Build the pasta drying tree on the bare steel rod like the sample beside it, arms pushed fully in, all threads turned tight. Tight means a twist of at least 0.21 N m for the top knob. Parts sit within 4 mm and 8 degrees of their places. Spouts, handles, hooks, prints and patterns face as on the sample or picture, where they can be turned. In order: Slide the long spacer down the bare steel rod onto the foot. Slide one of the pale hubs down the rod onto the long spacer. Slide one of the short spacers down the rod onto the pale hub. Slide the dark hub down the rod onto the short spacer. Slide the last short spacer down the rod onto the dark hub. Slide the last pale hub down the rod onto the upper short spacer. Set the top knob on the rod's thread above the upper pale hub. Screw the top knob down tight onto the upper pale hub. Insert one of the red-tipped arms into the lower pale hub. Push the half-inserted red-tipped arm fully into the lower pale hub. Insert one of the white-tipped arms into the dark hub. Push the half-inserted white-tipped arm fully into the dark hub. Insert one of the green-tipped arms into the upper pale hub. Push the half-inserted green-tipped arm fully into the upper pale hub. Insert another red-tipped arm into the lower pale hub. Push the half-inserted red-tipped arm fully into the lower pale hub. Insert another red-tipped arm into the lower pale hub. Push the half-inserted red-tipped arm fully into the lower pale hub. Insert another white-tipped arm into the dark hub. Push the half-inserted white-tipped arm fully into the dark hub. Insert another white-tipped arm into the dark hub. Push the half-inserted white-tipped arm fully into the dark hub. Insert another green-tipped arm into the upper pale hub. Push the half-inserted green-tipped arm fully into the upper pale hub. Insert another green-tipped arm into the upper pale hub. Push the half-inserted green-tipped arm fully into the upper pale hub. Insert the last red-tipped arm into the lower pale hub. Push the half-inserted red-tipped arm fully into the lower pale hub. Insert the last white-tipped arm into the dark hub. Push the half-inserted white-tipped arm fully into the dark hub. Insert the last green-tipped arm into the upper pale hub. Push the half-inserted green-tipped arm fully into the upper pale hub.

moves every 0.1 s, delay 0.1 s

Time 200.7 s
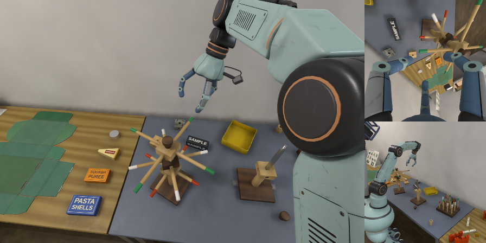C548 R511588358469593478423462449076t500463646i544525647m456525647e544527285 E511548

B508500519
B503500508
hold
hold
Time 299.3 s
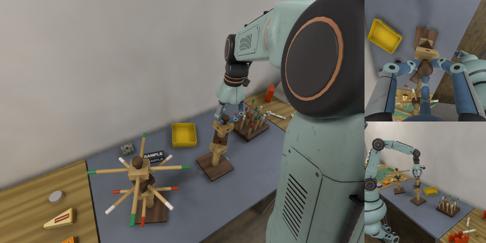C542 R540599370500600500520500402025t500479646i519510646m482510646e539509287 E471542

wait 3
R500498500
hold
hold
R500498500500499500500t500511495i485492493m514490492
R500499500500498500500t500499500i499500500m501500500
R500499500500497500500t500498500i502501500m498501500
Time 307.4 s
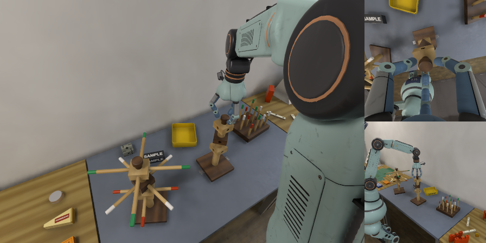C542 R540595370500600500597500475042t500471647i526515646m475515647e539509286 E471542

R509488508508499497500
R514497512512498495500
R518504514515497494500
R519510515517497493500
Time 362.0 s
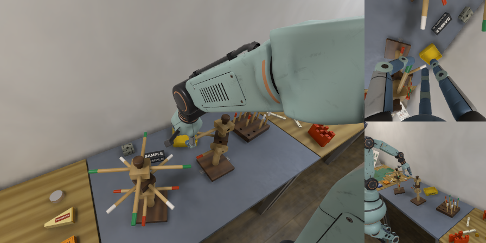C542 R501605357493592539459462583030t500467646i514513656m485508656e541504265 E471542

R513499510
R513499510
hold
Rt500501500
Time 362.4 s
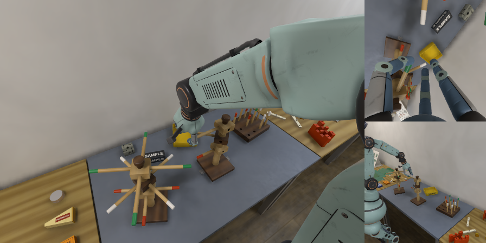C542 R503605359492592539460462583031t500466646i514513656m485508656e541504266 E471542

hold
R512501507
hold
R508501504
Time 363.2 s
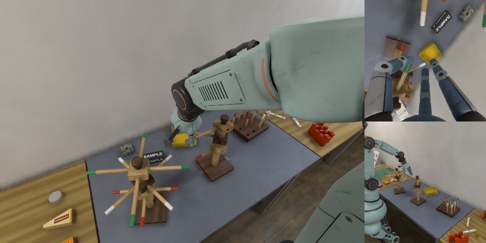C542 R500604356493592539458461582031t500465646i514513656m485508656e539504264 E471542

R494483493502502502500
R502483503505505504500
R507486512507508506500
R511489519507511508500
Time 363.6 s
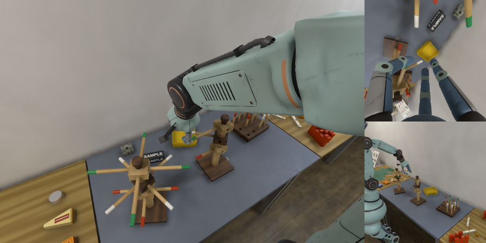C542 R499597356491589545464455582031t500466646i514513656m485508656e542503260 E471542

R514491524508513509500
R517493526509514509500
R519495527509514509500
R520497529509513509500
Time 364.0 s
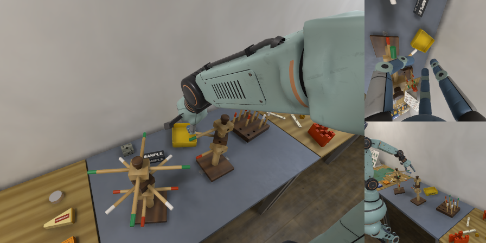C542 R505594366490582557487442581031t500466646i514513656m485508656e542503259 E471542

R521498530509513510500
R522499530508513511500
R524500531508513511500
R525501532508512511500
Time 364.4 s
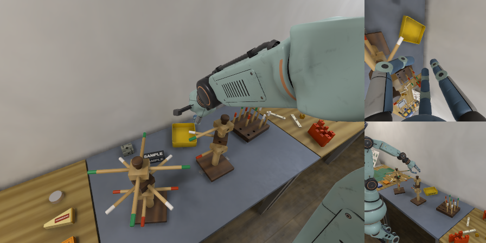C542 R514593380490573568512433573031t500466646i514513656m485508656e540504263 E471542

R525501530507511511500
R519500521505508508500
R511500509
R504499502501501501500
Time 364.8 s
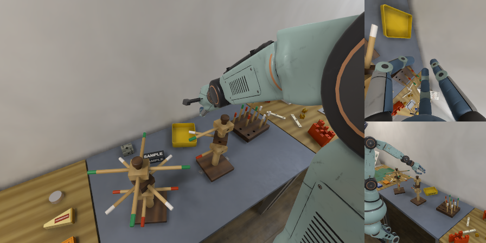C542 R522593390491565575531430564031t500466646i514513656m485508656e538505270 E471542

hold
R501500500
hold
hold
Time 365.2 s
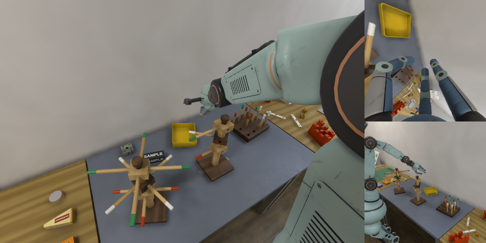C542 R523593391491565576532430564031t500466646i514513656m485508656e538505270 E471542

R503500503501502501500
R507501508502504503500
R514502515503506505500
R521504521505509508500
R528505526506510511500
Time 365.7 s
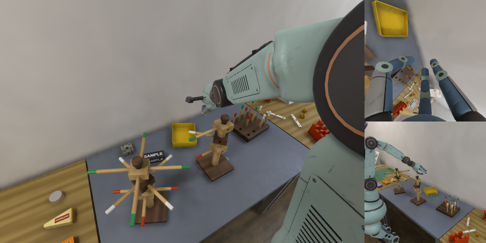C542 R526593394493562578538430560031t500466646i514513656m485508656e538505273 E471542

R532507529507510513500
R534509528507510514500
R534513525506509515500
R533517522507508515500
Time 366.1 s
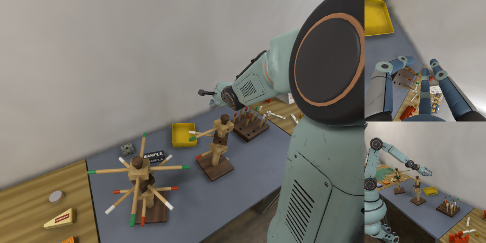C542 R539596406494554584559434547031t500466646i514513656m485508656e539509285 E471542

R531521519507507515500
R530525515507506516500
R528529512507506516500
R527531511507505516500
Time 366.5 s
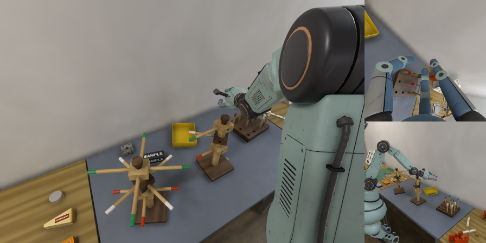C542 R553605414491544590577446534031t500466646i514513656m485508656e544515299 E471542

R525532510508505516500
R525533509508505516500
R524535508508505516500
R523537508508505516500
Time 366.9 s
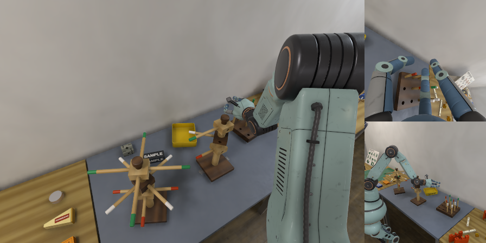C542 R564619419489531594590464522030t500466646i514513656m485508656e553526315 E471542

R523537509508505515500
R521537510507504514500
R517537511506504513500
R511530511505503509500
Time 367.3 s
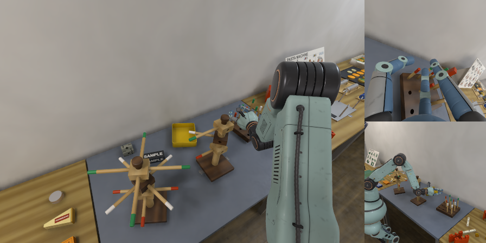C542 R574634423490518598598484513030t500466646i514513656m485508656e562544330 E471542

R506522511503501504500
R502514508
R500508505
R499503503500501500500
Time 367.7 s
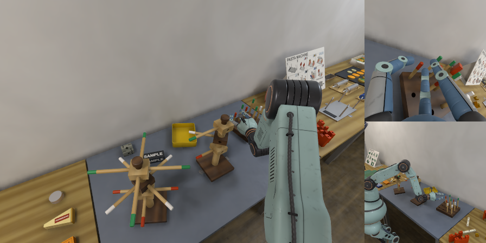C542 R577644427491512599599492510030t500466646i514513656m485508656e565556337 E471542

hold
hold
hold
R501504502
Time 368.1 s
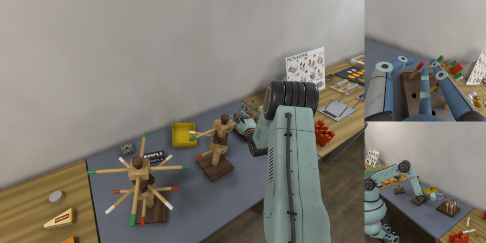C542 R577645428492512599599492509030t500466646i514513656m485508656e565557337 E471542

R502508506
R502514510
R502516512
R499515512
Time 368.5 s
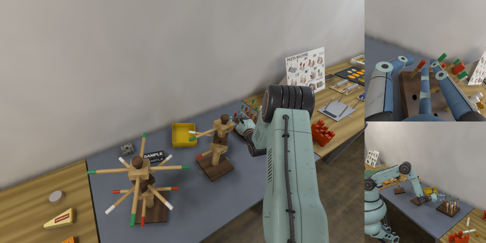C542 R578650431492512599599492510030t500466646i514513656m485508656e566561339 E471542

R497512511
R497508509
R498506506
hold
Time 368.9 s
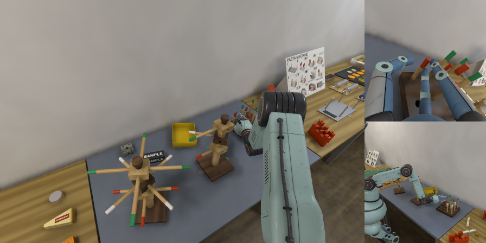C542 R577654436492512599599492510030t500466646i514513656m485508656e565567341 E471542

hold
hold
R500500501499499499500
R499500501499499498500
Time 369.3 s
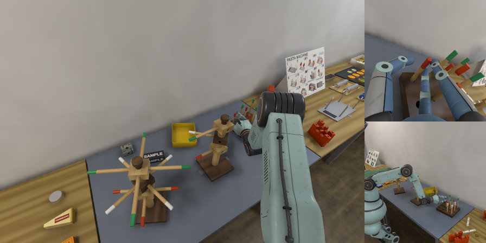C542 R577655436491513599599491510030t500466646i514513656m485508656e565568342 E471542

R499500501
R499501500500500499500
hold
hold
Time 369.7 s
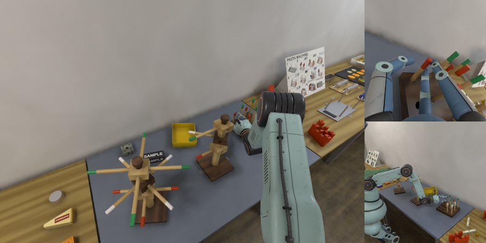C542 R576655436491513599599489510030t500466646i514513656m485508656e565568342 E471542

hold
Rt500494499
Rt500509498
Rt500508501
Rt500507502
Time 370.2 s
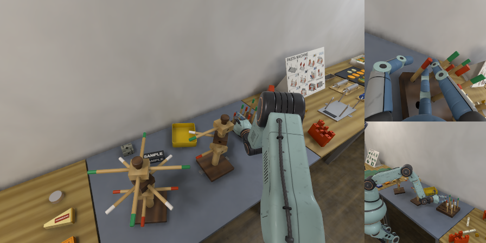C542 R576655436491513599599489510031t500465646i514513656m485508656e565568342 E471542

Rt500507501
Rt500509500
Rt500510499
Rt500509499
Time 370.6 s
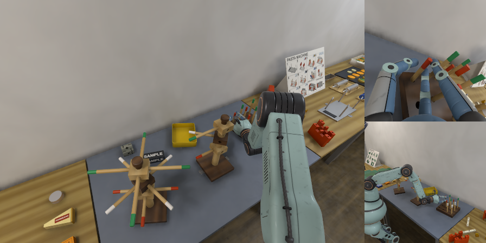C542 R576655436491513599599489510023t500477647i514513656m485508656e565568342 E471542

Rt500509499
Rt500508499
Rt500506500
Rt500506500
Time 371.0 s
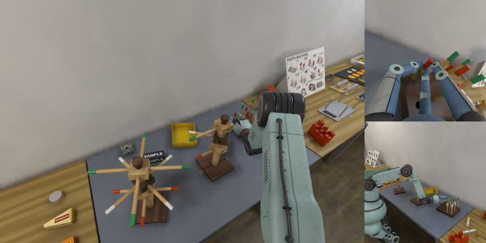C542 R576655436491513599599489510017t500487647i514513656m485509656e565568342 E471542

R500499501t500506500
R500494501t500508499
R500487500t500508497
R500477499t500507495
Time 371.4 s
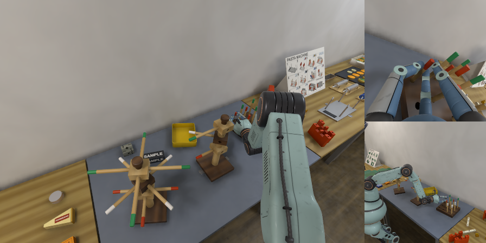C542 R576654437491513599599489510017t500490649i514515656m485511656e565567341 E471542

R500471499498501501500
R500475496495504502500
R499482493491506504500
R499489490488508506500
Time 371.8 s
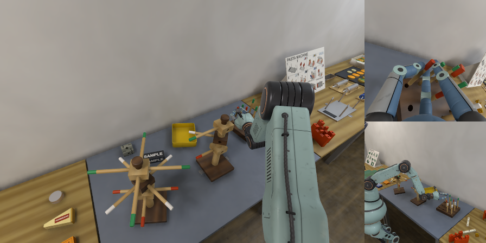C542 R576644436493517598599491508017t500491646i514516656m485512656e563556337 E471542

R499492488487510506500
R499494487486510506500
R499495487486510507500
R500497486486511507500
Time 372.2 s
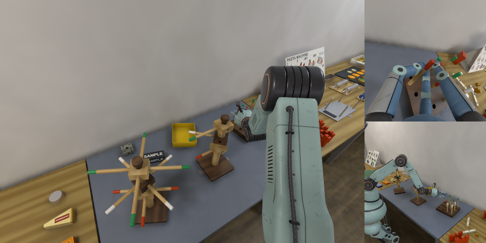C542 R576640431504534594600500496017t500491646i514516656m485512656e557544331 E471542

R500498486486511507500
R499498486485510507500
R498498486485510508500
R499498485486510508500
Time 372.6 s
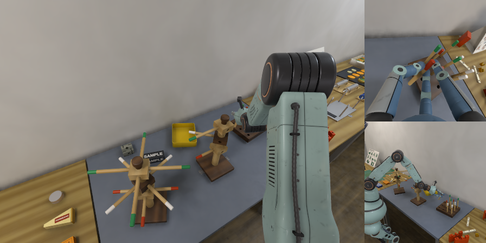C542 R576640424513554583597508479017t500491646i514516656m485512656e552535324 E471542

R499499485486510507500
R498500485486510508500
R497500484486510508500
R499500483485509508500
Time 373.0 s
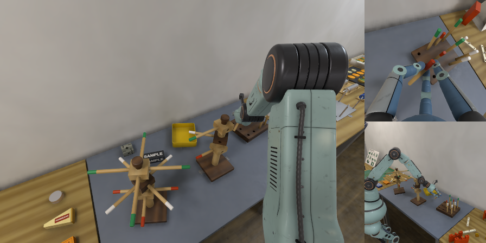C542 R576640417517572568592514462017t500491646i514516656m485512656e550529319 E471542

R499500483486509509500
R499501483486509510500
R498500483486508510500
R498500482486508510500
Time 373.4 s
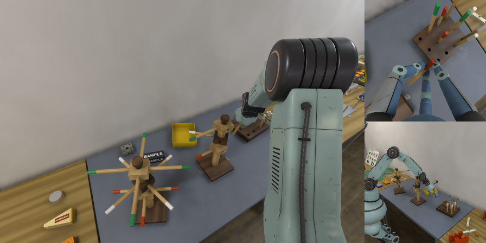C542 R575640409514586549583516447017t500491646i514516656m485512656e550527317 E471542

R499501482486508510500
R499501482487508511500
R498501482487507512500
R497501481487507512500
